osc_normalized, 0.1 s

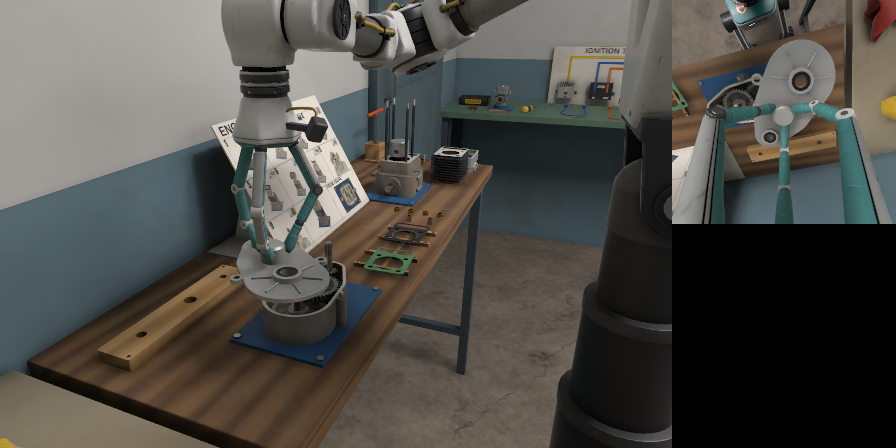R 456 34 159, 1 2 -100, 74 67 2, 27, tips 0 -20 198, 16 10 198, -17 11 199. Base. Camera 151 615 451, 32 -87 -37, -94 -34 -1

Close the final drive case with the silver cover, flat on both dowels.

[-0.016, -0.106, -0.003, 0.010, 0.001, -0.213, 0.86, 0.000, 0.000, 0.000, 0.000, 0.000, 0.000, 0.000, 0.000, 0.000, 0.000, 0.000, 0.000]
